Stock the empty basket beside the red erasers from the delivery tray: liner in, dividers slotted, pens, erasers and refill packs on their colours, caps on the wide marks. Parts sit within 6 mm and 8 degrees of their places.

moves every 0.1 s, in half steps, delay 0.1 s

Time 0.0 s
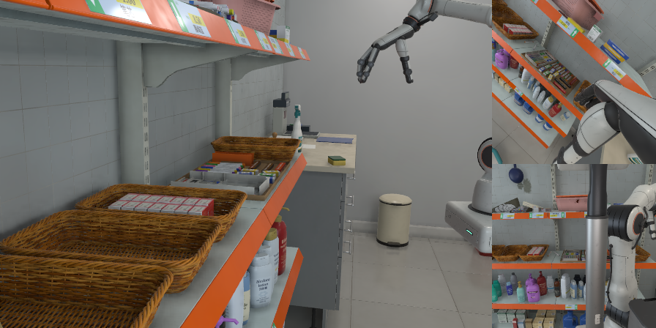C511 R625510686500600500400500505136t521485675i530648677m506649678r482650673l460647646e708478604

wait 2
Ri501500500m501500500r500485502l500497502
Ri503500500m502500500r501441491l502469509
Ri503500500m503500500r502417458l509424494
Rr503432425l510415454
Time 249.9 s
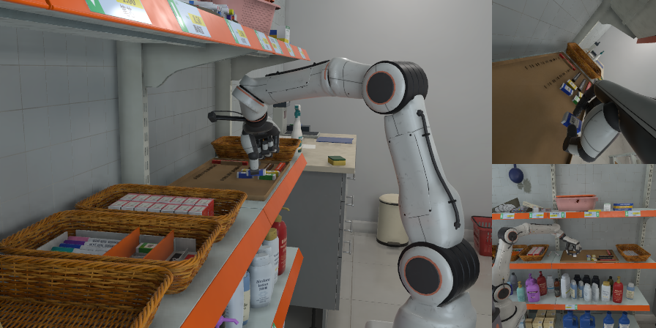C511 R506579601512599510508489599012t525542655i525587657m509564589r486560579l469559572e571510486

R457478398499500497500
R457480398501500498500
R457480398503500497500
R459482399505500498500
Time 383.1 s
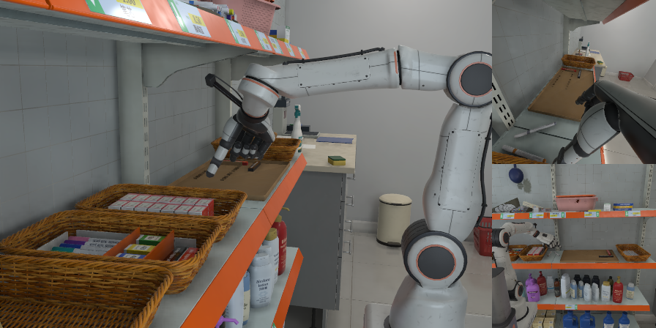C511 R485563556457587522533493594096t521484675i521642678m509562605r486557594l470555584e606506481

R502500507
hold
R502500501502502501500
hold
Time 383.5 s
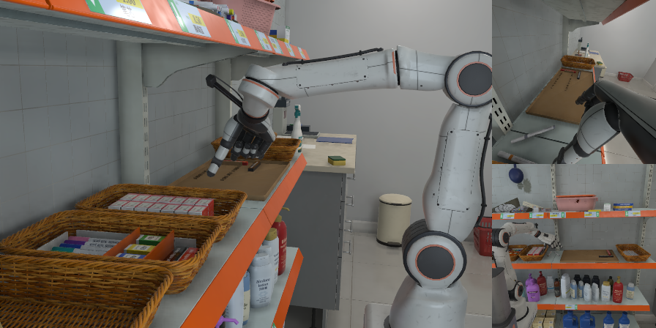C511 R485563558457587523534492594096t521484675i521642678m509562605r486557594l470555584e605506481

hold
R500498500
hold
B500496500
B500483500
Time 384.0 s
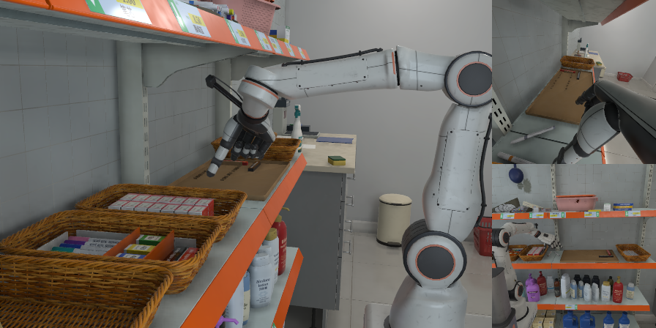C511 R485563558457587524535491593096t521484675i521642678m509562605r486557594l470555584e605506481

B499468500
B499458500
B499458500
B499465500
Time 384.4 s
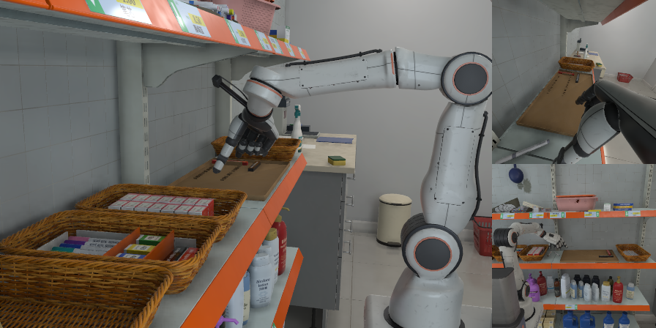C511 R489563572457587524535491593096t521484675i521642678m509562605r486557594l470555584e608506492

B499481500
hold
hold
hold
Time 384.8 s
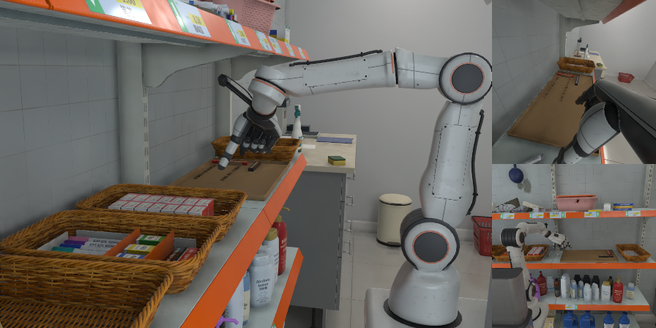C511 R491563578457587524534492594096t521484675i521642678m509562605r486557594l470555584e611506501

hold
R504502523499500497500
R508504546497498497500
R514508571494498493500
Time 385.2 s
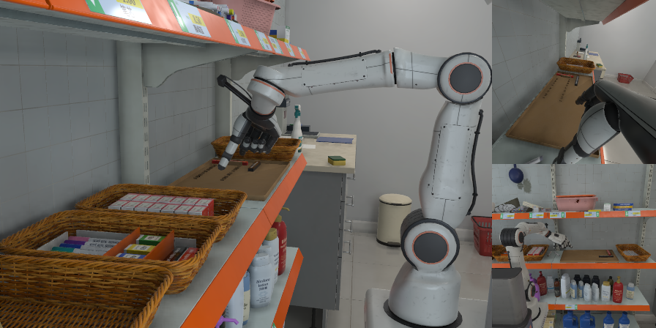C511 R491564581458588523534492594096t521484675i521642678m509562605r486557594l470555584e610506501

R519510592493498491500
R521514604493498491500
R520514606495498492500
R520512606497498492500
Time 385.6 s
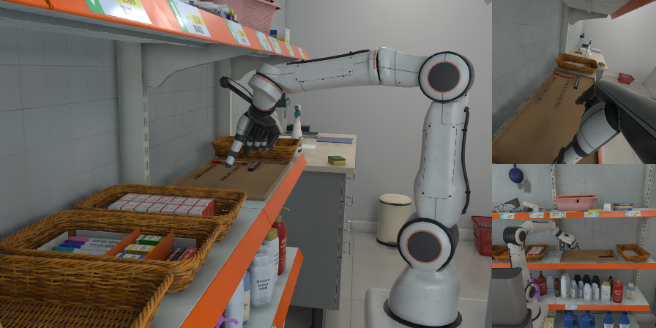C511 R495567601463591517532496595096t521484675i521642678m509562605r486557594l470555584e603505503

R522514607497498492500
R522514607497498492500
R522514607498498493500
R520514606498498493500
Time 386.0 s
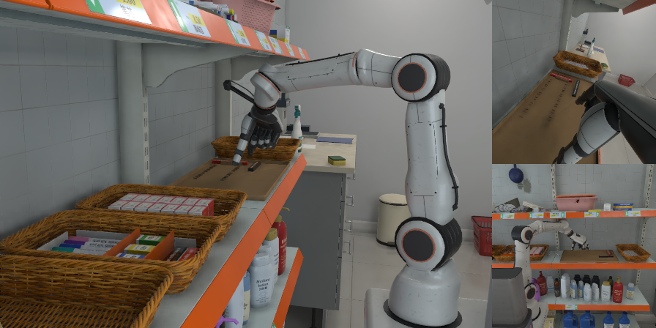C511 R499570623469594511529498596096t521484675i521642678m509562605r486557594l470555584e592506512

R520516606498498493500
R521518604498498493500
R521516604500498494500
R521516604500498494500
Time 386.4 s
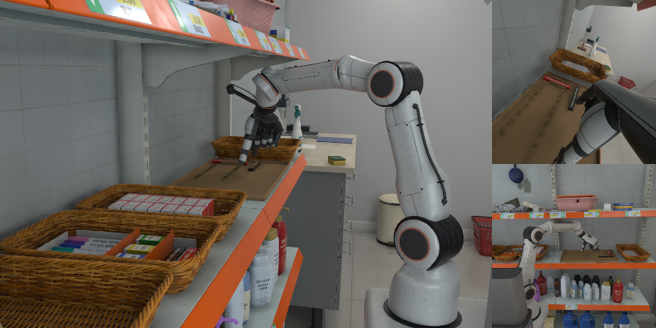C511 R504575646474596508527500596096t521484675i521642678m509562605r486557594l470555584e583510526

R521518602500496496500
R521518598501496496500
R520516589501498496500
R513514567503498497500
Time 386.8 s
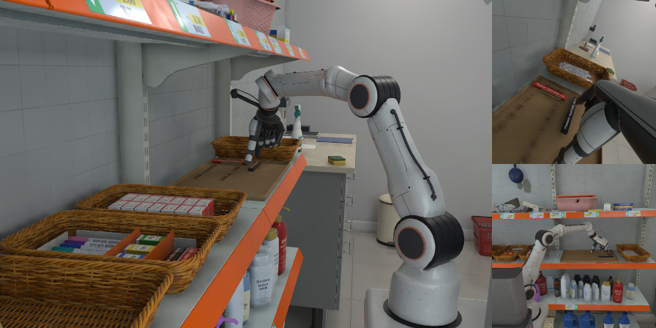C511 R508579668478597505524500597096t521484675i521642678m509562605r486557594l470555584e576518542

R510510548503498497500
R508504531
R504500517
R502498505
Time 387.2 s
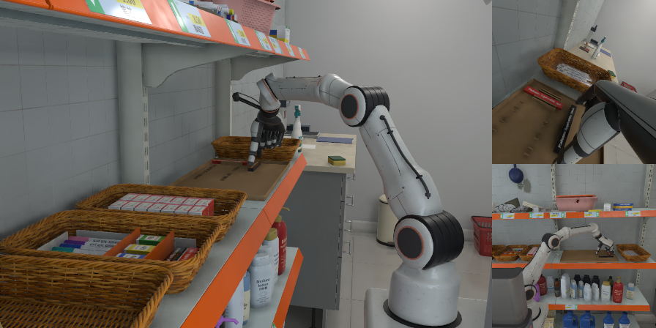C511 R510581678480598505523500597096t521484675i521642678m509562605r486557594l470555584e573524552

hold
hold
R501498498
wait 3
R501496496
R500496494
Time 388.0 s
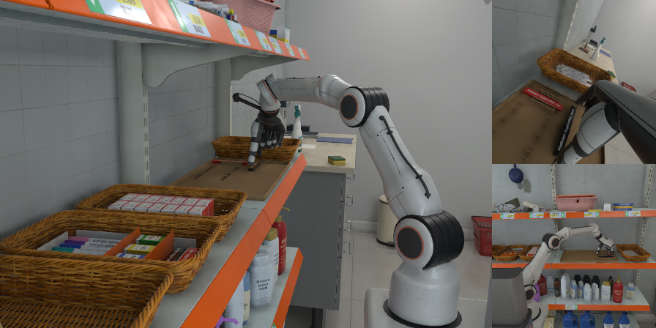C511 R510581679480598506523499597096t521484675i521642678m509562605r486557594l470555584e573525552

R501496492
R500496494
hold
hold
hold
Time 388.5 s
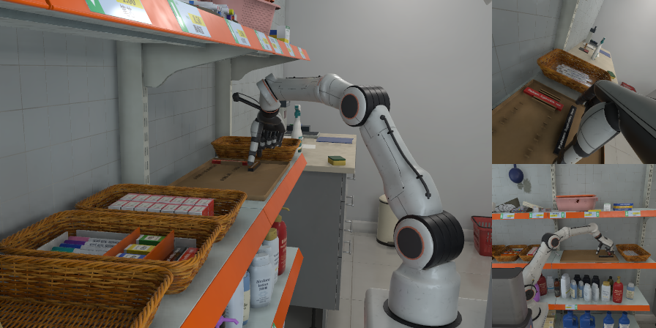C511 R510581678480598506523499597096t521484675i521642678m509562605r486557594l470555584e573524551

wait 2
R501500498
R501504498
R501508498
R501508498
R501508498
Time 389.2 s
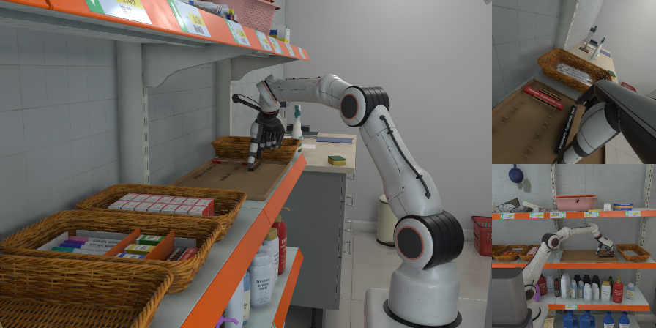C511 R510582678480598506523499597096t521484675i521642678m509562605r486557594l470555584e573524552

R501510498
R501510496
R501508496
R500508496i500507498
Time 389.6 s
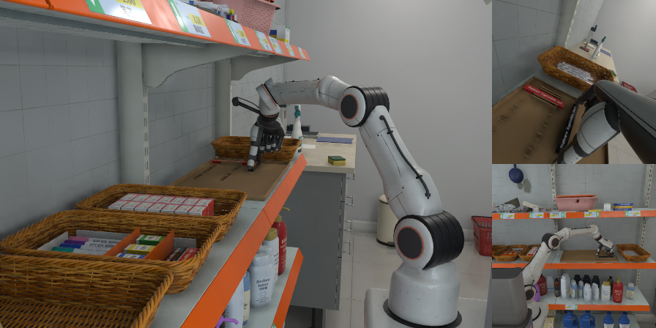C511 R510585678480598506523499597096t521484675i521642678m509562605r486557594l470555584e573524552

R500510496i500508498
R500508496i501507498
R501502496i500502500
Ri500499501
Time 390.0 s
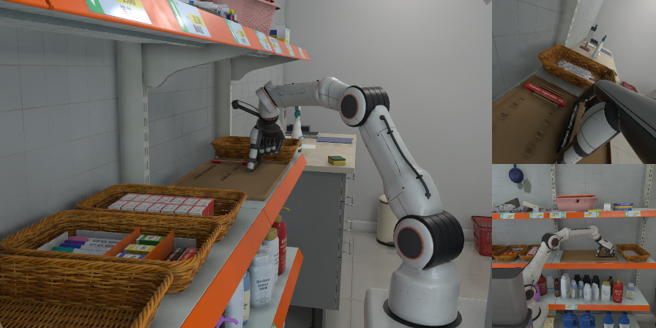C511 R509587678480598506523499597100t521484675i521650676m509562605r486557594l470555584e573524551

hold
Rt500504501i500495502
Rt500509501i500491502
Ri500489502
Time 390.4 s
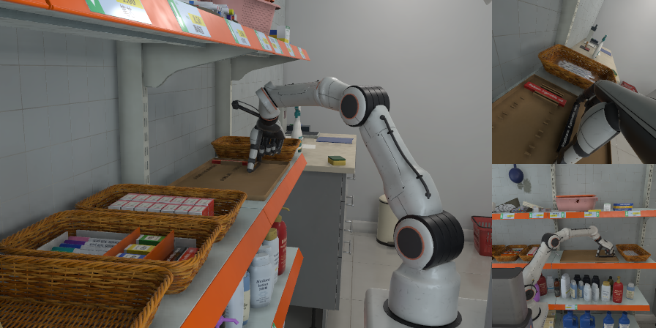C511 R509588678480598506523499597098t521485675i522648676m509562605r486557594l470555584e573524551

Rt500503501i500496501
Rt500506502i500495502m500500499r500500499l500500499
Rt500510503i500493502m500499495r500500496l501500496
Rt500509502
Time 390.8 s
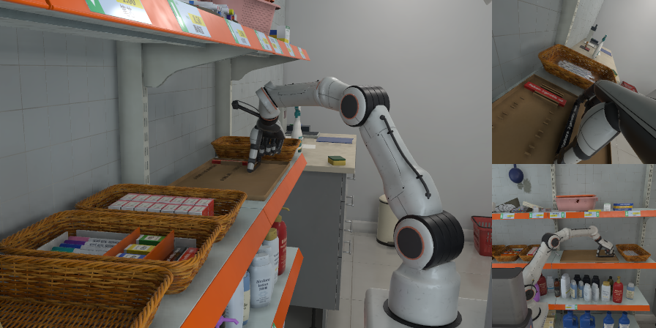C511 R509587678480598505523499597093t521488676i522643678m509562605r486557594l470556584e573524551

Rm500500495r500500496l501501496
Rm500500495r500500496l501501496
Rr500500496
Rm500500496r500501496l500501497
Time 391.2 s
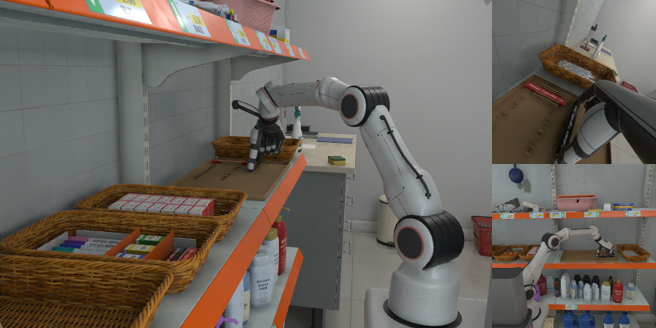C511 R509587678480598505523499597091t521489676i522642678m509561598r486557588l470556579e573524551

Rm500501496r500501496l500501497
hold
R503498499m500501497r499501498l500501498
hold
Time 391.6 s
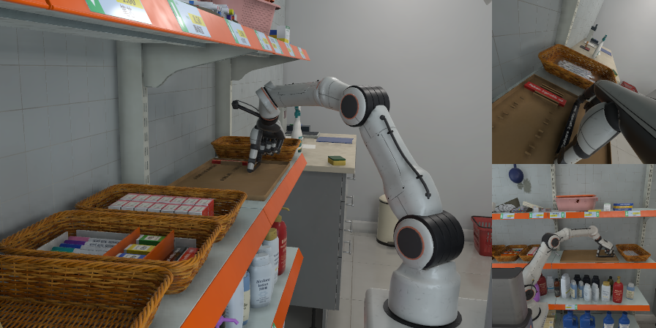C511 R509587678480598505523499597092t521489676i522642678m509562593r486558583l470558575e573524551

Rm500501499r499502499
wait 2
R500480496
R499462487
R491456456
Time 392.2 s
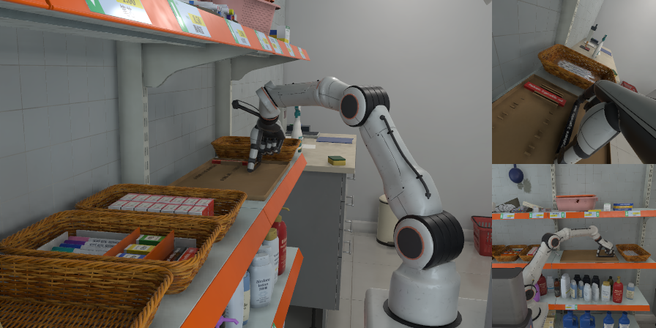C511 R509586678480598505523499597092t521489676i522642678m509563592r485560582l469558574e573524551

R484464423498500499500
R480470400
R479474392
R478476389501502498500
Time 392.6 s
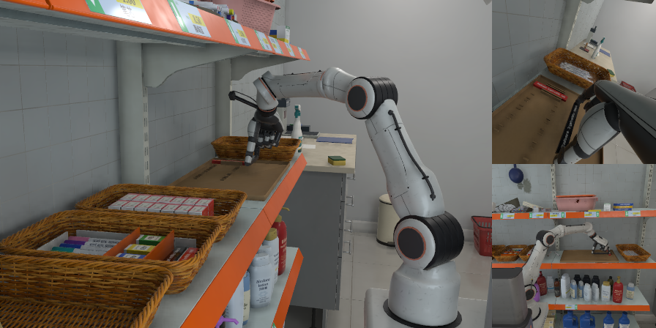C511 R506579664480598505523499597092t521489676i522643678m509563592r485560582l469558574e576517541

R479478392503502499500
R480480390504502501500
R478482387504502501500
R478482387504502501500
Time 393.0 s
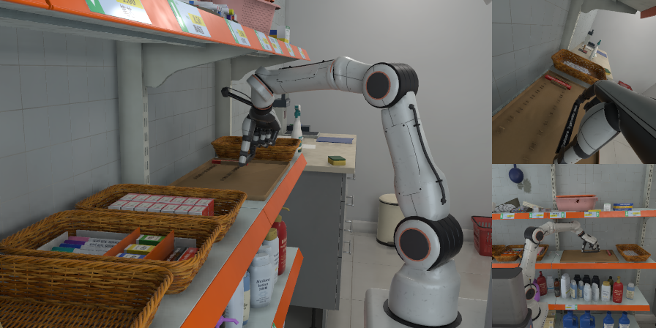C511 R502574641479597509524496597092t521489676i522643678m509563592r485560582l469558574e582510525

R480484390506500502500
R480484388505500504500
R480484390505500504500
R478484387505500504500
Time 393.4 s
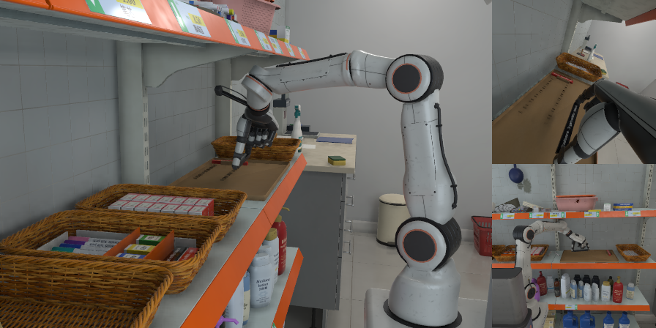C511 R497571617477596515526491596092t521489676i522642678m509563592r485560582l469558574e591506512

R480486390505500504500
R478486389505500504500
R478486389503500503500
R478486389503498503500
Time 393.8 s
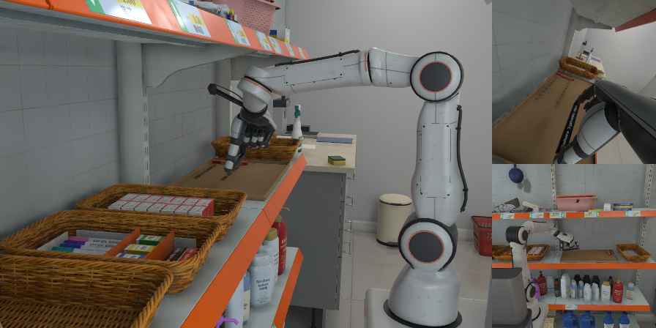C511 R492567593474594521527486595092t521489676i522642678m509563592r485560582l469558574e600505505

R478488389503498503500
R478490389503498503500
R477490391501498503500
R477492391501498503500
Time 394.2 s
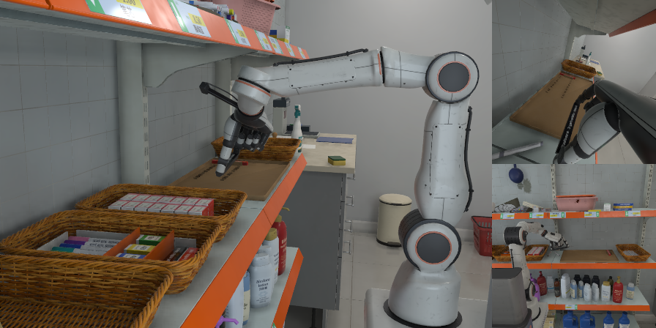C511 R487564570471592526527482595092t521489676i522642678m509563592r485560582l469558574e604505504

R478494389499498502500
R478496389
R477498391498496499500
R477498391
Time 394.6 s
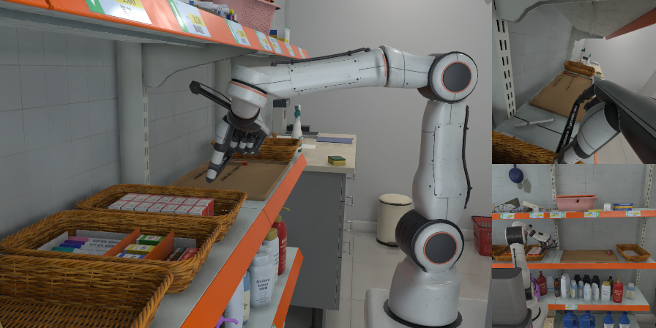C511 R483562546469591528526480594092t521489676i522643678m509563592r485560582l469558574e602505504

R478500389
R479500392
R479502392497496497500
R478502389
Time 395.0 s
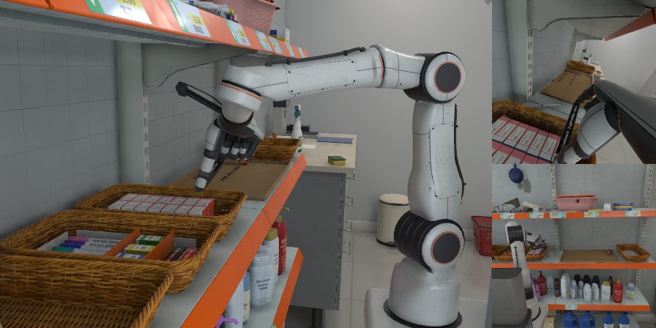C511 R478562522469591528525479594092t521489676i522642678m509563592r485560582l469558574e594506502

R477504391497496497500
R478504393
R479506392495498496500
R478508389493496495500
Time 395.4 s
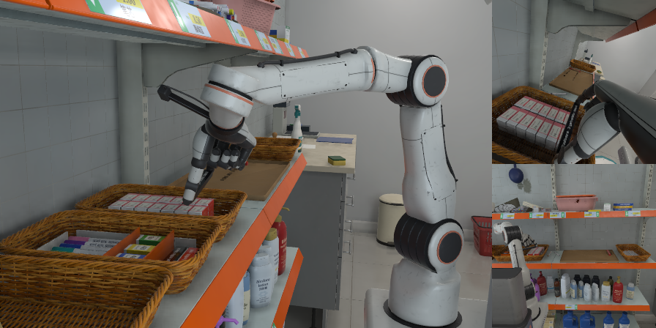C511 R474563499471591528523478595092t521489676i522643678m509563592r485560582l469558574e583508495

R476510393491496495500
R478514393490498492500
R479518396488498491500
R478520400488496493500
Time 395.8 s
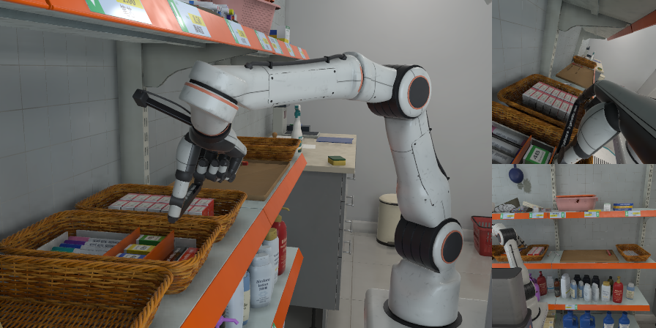C511 R469565475475594524521481596092t521489676i522643678m509563592r485560582l469558574e570513484

R479522409485496494500
R484520428485498494500
R489516449486498497500
R494510470490498498500
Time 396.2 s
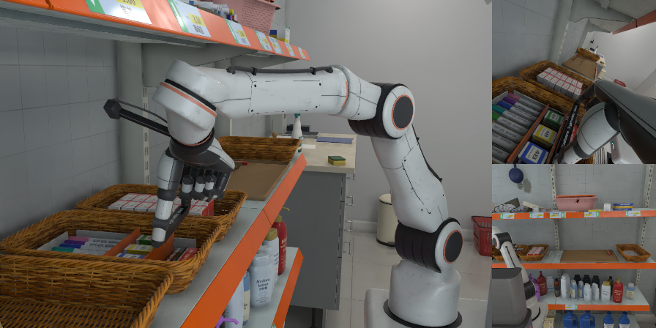C511 R465570455480597516519488597092t521489676i522642678m509563592r485560582l469558574e560521474

R497506484
R498500493496500500500
R501498498
hold
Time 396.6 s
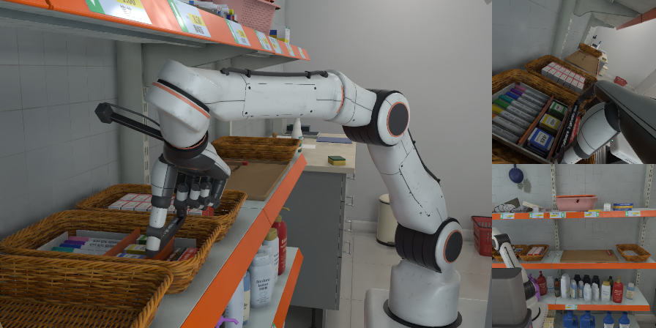C511 R464572450481597512519492598092t521489676i522642678m509563592r485560582l469558574e558524472

hold
hold
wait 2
R502498505
hold
